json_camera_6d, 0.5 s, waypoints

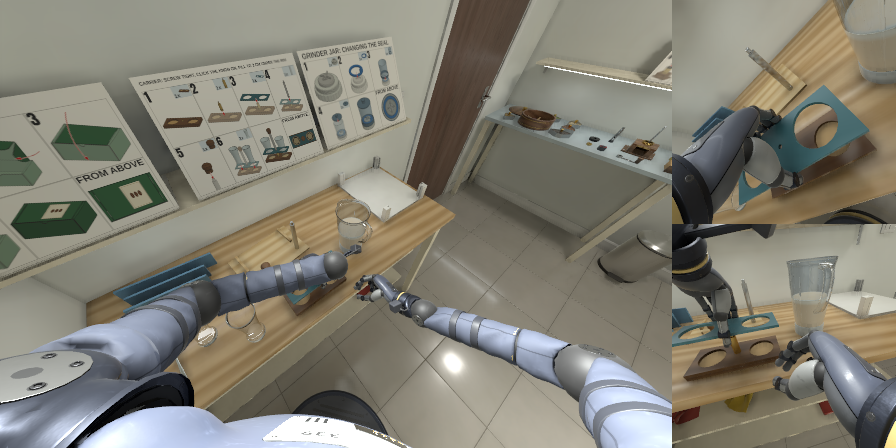R 81 232 766, -72 41 56, -11 -86 49, 14, tips 15 32 125, 23 61 126, 7 61 125, -10 40 66, -21 39 60. L -73 180 772, -7 71 70, 64 57 -52, 77, tips 15 -1 124, 22 -94 125, 4 -91 125, -12 -95 122, -28 -94 107. Base. Head 11 48. Camera 778, 0 -67 -74
{"right": {"position": [0.081, 0.232, 0.766], "rotation": [-0.687, -0.293, -0.665, -0.111, -0.862, 0.494], "gripper": 0.014, "thumb": [0.015, 0.032, 0.125], "index": [0.023, 0.061, 0.126], "middle": [0.007, 0.061, 0.125], "ring": [-0.010, 0.040, 0.066], "little": [-0.021, 0.039, 0.060]}, "left": {"position": [-0.073, 0.180, 0.772], "rotation": [0.770, -0.410, 0.489, 0.635, 0.570, -0.521], "gripper": 0.077, "thumb": [0.015, -0.001, 0.124], "index": [0.022, -0.094, 0.125], "middle": [0.004, -0.091, 0.125], "ring": [-0.012, -0.095, 0.122], "little": [-0.028, -0.094, 0.107]}, "base": [0.000, 0.000, 0.000], "head": [0.200, 0.834]}

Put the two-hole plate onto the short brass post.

{"right": {"position": [0.080, 0.231, 0.766], "rotation": [-0.687, -0.293, -0.665, -0.111, -0.862, 0.494], "gripper": 0.014, "thumb": [0.015, 0.032, 0.125], "index": [0.023, 0.061, 0.126], "middle": [0.007, 0.061, 0.125], "ring": [-0.010, 0.040, 0.066], "little": [-0.021, 0.039, 0.060]}, "left": {"position": [-0.073, 0.183, 0.775], "rotation": [0.769, -0.424, 0.478, 0.635, 0.590, -0.499], "gripper": 0.062, "thumb": [0.015, -0.023, 0.124], "index": [0.021, -0.080, 0.126], "middle": [0.004, -0.090, 0.125], "ring": [-0.012, -0.092, 0.122], "little": [-0.028, -0.093, 0.108]}, "base": [0.000, 0.000, 0.000], "head": [0.200, 0.834]}
